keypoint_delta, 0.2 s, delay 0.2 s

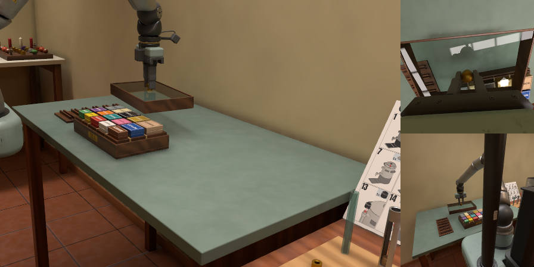R -151 270 1334, 1 100 0, 51 0 -86, 25. Base. Camera 411, 1 31 95, 100 -4 0

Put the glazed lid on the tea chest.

R449499395501500488495499508 B500500500
